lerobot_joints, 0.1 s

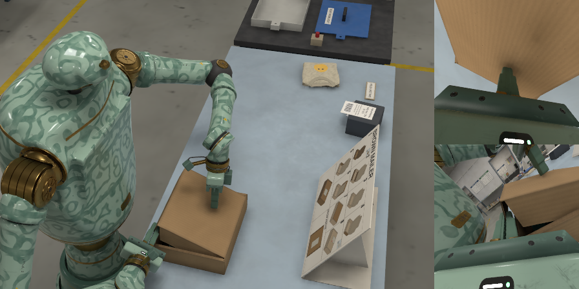R joints 1 40 -42 111 -69 55 -96, 249 -27 106, -4 100 1, 91 4 -41, 2. L joints 73 44 -88 120 96 -85 113, 381 110 113, 1 -26 -97, -22 94 -26, 0. Torso joints 358. Base. Camera 775 -978 1366, -25 71 -66, 95 32 -1
{"right_j1.pos": 0.9, "right_j2.pos": 40.1, "right_j3.pos": -42.2, "right_j4.pos": 111.1, "right_j5.pos": -68.6, "right_j6.pos": 54.9, "right_j7.pos": -95.7, "right_grip.pos": 2, "left_j1.pos": 73.3, "left_j2.pos": 43.7, "left_j3.pos": -88.1, "left_j4.pos": 119.7, "left_j5.pos": 96.4, "left_j6.pos": -84.8, "left_j7.pos": 113.0, "left_grip.pos": 0, "t1.pos": 357.7, "forward.pos": 0.0, "left.pos": 0.0, "turn_left.pos": 0.0}

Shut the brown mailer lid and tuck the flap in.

{"right_j1.pos": 1.3, "right_j2.pos": 40.8, "right_j3.pos": -42.8, "right_j4.pos": 112.0, "right_j5.pos": -68.4, "right_j6.pos": 53.7, "right_j7.pos": -90.4, "right_grip.pos": 0, "left_j1.pos": 73.4, "left_j2.pos": 43.7, "left_j3.pos": -88.1, "left_j4.pos": 119.7, "left_j5.pos": 96.5, "left_j6.pos": -84.8, "left_j7.pos": 113.0, "left_grip.pos": 0, "t1.pos": 357.6, "forward.pos": 0.1, "left.pos": -0.2, "turn_left.pos": 0.0}
